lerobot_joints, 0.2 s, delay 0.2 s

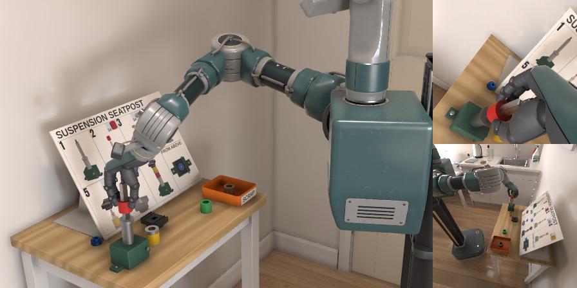R joints 106 32 -109 110 63 -84 105, 555 -67 915, 0 -1 -100, 91 -41 0, 24, tips 15 26 124, 24 65 126, 6 65 125, -10 42 56, -22 42 51. Torso joints 610. Base. Camera 137 979 1469, 18 -92 -36, -98 -18 -3
{"j1.pos": 106.1, "j2.pos": 31.8, "j3.pos": -109.3, "j4.pos": 109.8, "j5.pos": 62.6, "j6.pos": -84.1, "j7.pos": 105.2, "grip.pos": 25, "thumb_x.pos": 14.9, "thumb_y.pos": 25.7, "thumb_z.pos": 124.1, "index_x.pos": 23.6, "index_y.pos": 64.6, "index_z.pos": 125.8, "middle_x.pos": 6.0, "middle_y.pos": 65.2, "middle_z.pos": 125.3, "ring_x.pos": -10.4, "ring_y.pos": 42.0, "ring_z.pos": 56.2, "little_x.pos": -22.1, "little_y.pos": 42.2, "little_z.pos": 50.9, "t1.pos": 610.5, "forward.pos": 0.0, "left.pos": 0.0, "turn_left.pos": 0.0}

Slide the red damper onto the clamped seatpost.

{"j1.pos": 103.7, "j2.pos": 31.6, "j3.pos": -110.3, "j4.pos": 109.8, "j5.pos": 59.9, "j6.pos": -83.2, "j7.pos": 106.8, "grip.pos": 11, "thumb_x.pos": 14.9, "thumb_y.pos": 26.6, "thumb_z.pos": 123.7, "index_x.pos": 23.6, "index_y.pos": 64.1, "index_z.pos": 125.2, "middle_x.pos": 6.0, "middle_y.pos": 65.2, "middle_z.pos": 124.7, "ring_x.pos": -10.6, "ring_y.pos": 42.2, "ring_z.pos": 56.1, "little_x.pos": -21.4, "little_y.pos": 41.3, "little_z.pos": 51.6, "t1.pos": 610.5, "forward.pos": 0.0, "left.pos": 0.0, "turn_left.pos": 0.0}
